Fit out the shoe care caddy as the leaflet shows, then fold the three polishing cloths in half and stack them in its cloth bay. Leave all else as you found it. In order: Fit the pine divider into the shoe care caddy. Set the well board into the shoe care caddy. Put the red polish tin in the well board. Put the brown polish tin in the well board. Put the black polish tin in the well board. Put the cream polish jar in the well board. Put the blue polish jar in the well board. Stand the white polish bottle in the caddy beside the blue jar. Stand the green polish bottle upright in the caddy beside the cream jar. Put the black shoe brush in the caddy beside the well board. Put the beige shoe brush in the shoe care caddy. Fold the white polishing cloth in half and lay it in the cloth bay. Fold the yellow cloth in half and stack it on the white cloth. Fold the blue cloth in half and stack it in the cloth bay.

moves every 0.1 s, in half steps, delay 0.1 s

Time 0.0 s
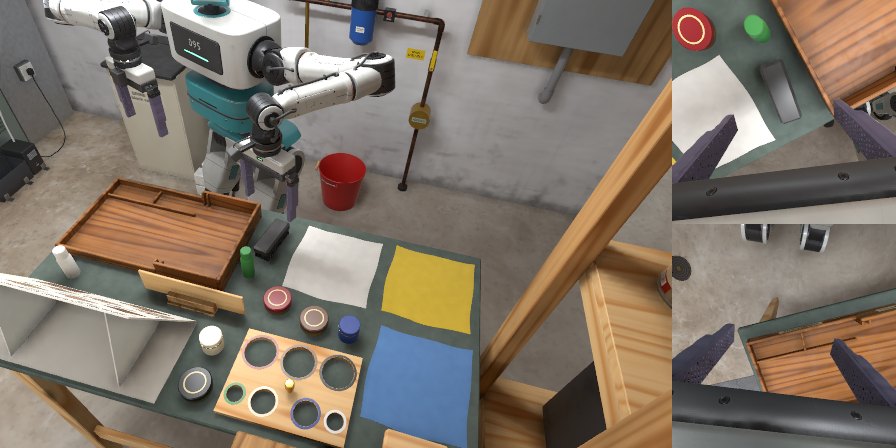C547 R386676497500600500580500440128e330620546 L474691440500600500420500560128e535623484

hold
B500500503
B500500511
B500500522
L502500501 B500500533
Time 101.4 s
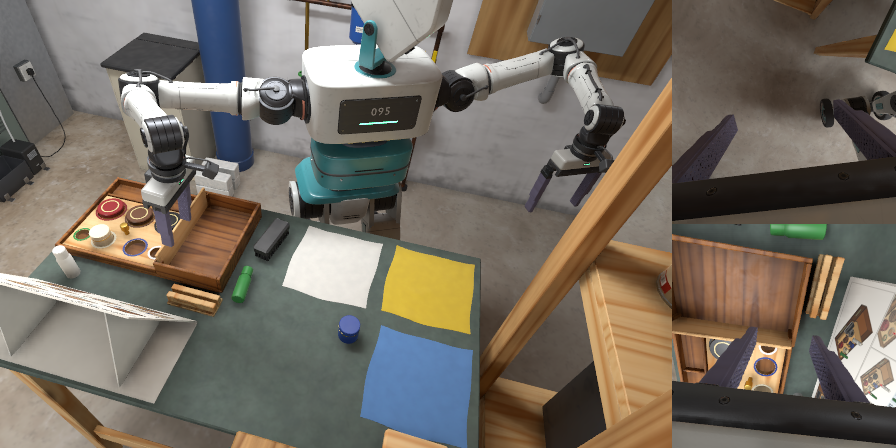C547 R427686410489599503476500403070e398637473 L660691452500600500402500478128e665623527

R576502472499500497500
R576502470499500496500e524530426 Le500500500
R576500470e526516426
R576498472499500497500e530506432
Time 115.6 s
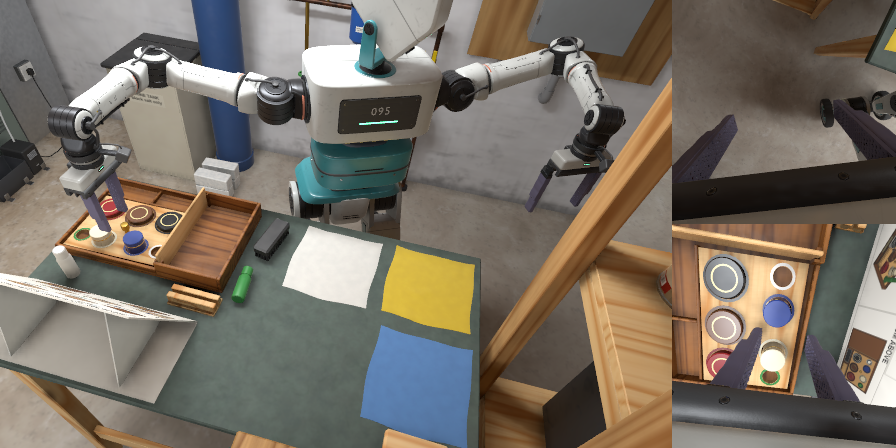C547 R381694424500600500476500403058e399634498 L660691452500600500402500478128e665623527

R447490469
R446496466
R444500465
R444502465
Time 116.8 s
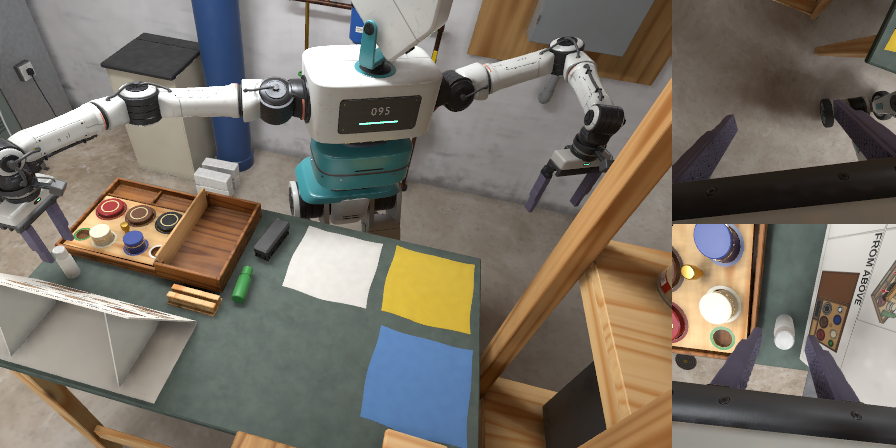C547 R355705408500600500476500403058e399641468 L660691452500600500402500478128e665623527

R500548500
R500536500
R500524500
R500512500
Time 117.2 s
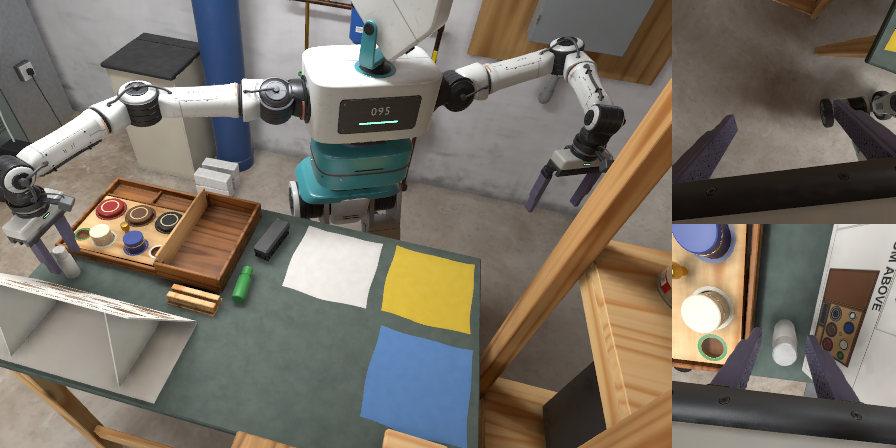C547 R354715408500600500476500403058e399642469 L660691452500600500402500478128e665623527

hold
hold
R500500500500500500497
hold
hold
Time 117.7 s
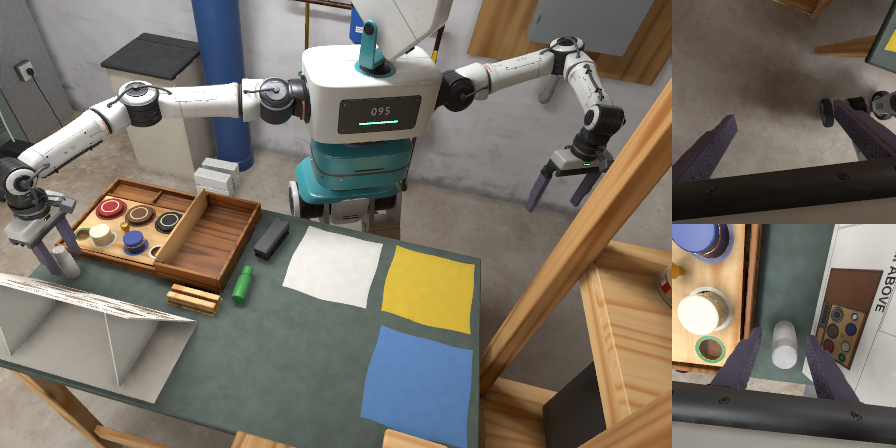C547 R354716408500600500476500403058e399642469 L660691452500600500402500478128e665623527

R500500500500500500497
hold
R500500500500500500497
hold
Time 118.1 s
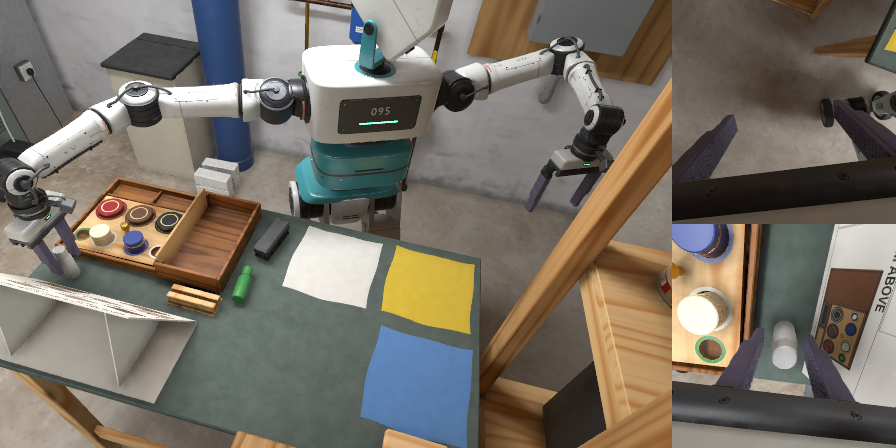C547 R354716408500600500476500403049e399642468 L660691452500600500402500478128e665623527

R500500500500500500497
hold
R500500500500500500497
hold
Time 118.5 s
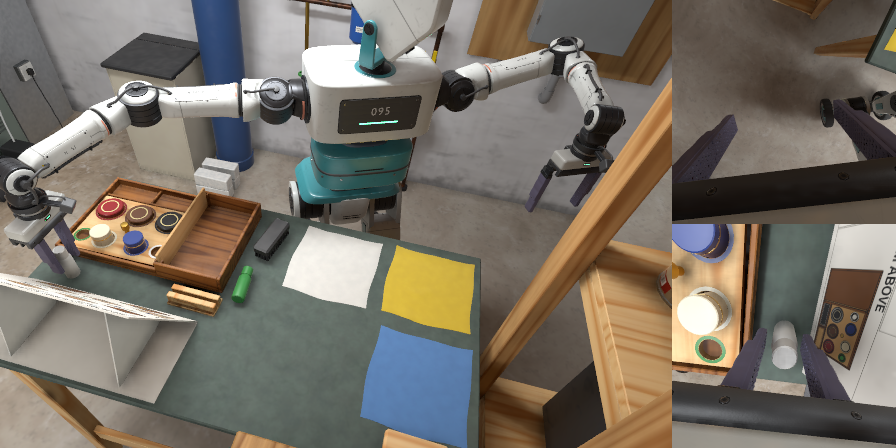C547 R354716408500600500476500403043e399642468 L660691452500600500402500478128e665623527

R500500500500500500497
hold
R500500500500500500497
hold
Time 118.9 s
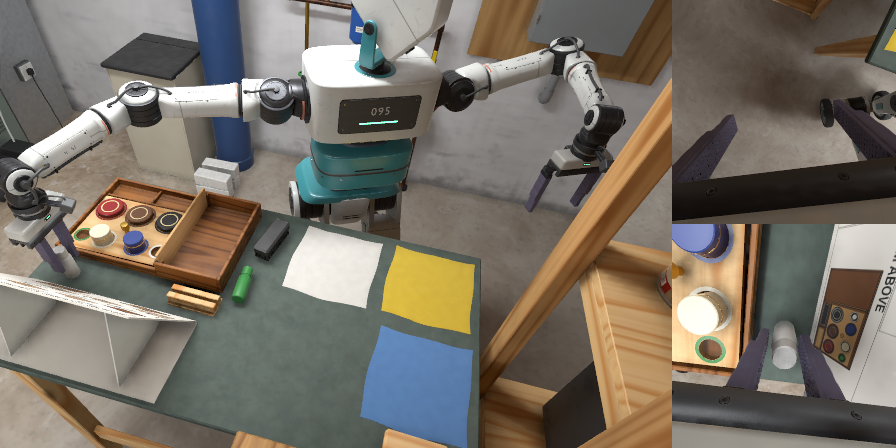C547 R354716408500600500476500403037e399642468 L660691452500600500402500478128e665623527

R500500500500500500497
hold
R500500500500500500497
hold
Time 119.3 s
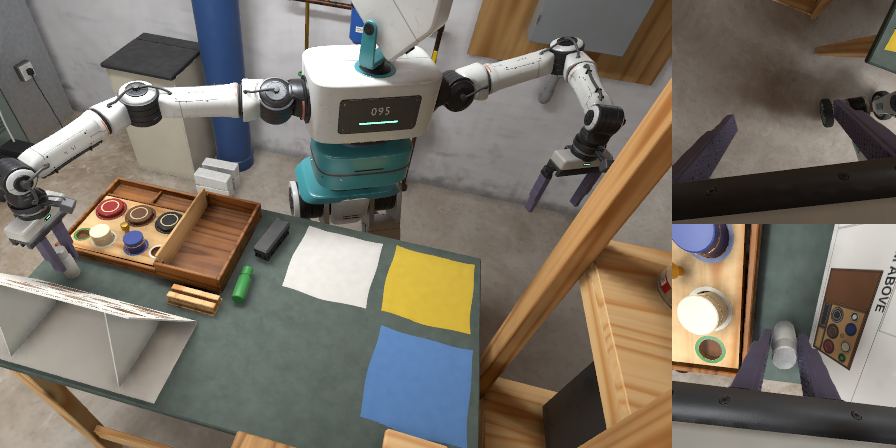C547 R354716408500600500476500403032e399642468 L660691452500600500402500478128e665623527

R500500500500500500497
hold
R500500500500500500497
R500500500500500500497
hold
R500500500500500500497
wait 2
R500484500
R499468502
R501452503
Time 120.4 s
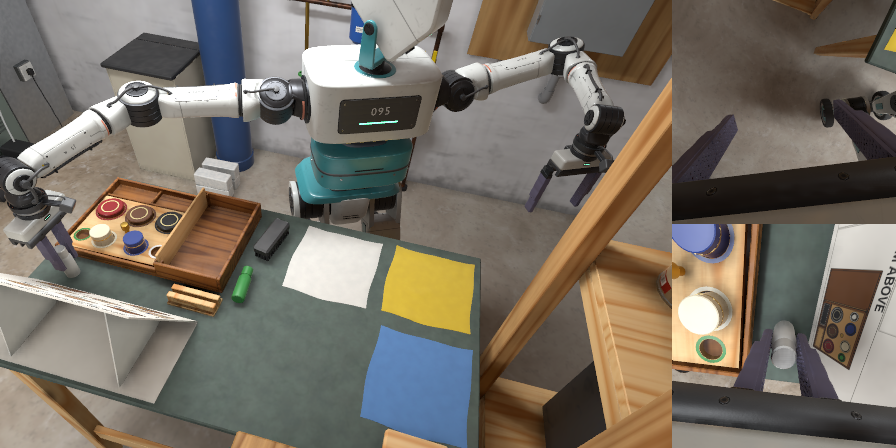C547 R354714408500600500476500403031e399642469 L660691452500600500402500478128e665623527

R501442503
R499438502
R502438501
R511442504
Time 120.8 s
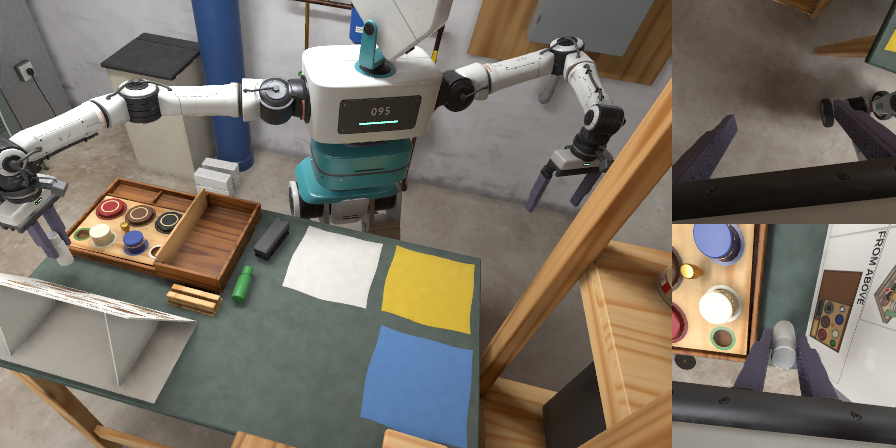C547 R354702408500600499476499403031e399641469 L660691452500600500402500478128e665623527

R521448507e496498511
R536464513e494496530
R552482516
R558492521
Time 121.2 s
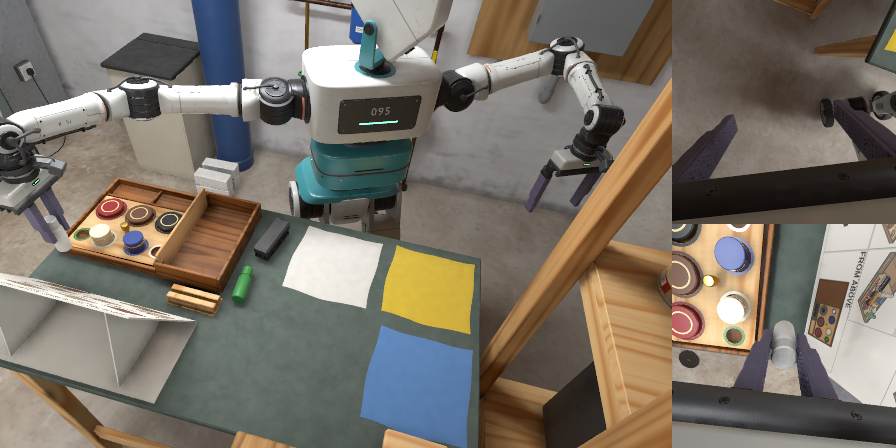C547 R359691410500600499476499403031e398640473 L660691452500600500402500478128e665623527

R560498521
R561500520
R562500518
R562500518
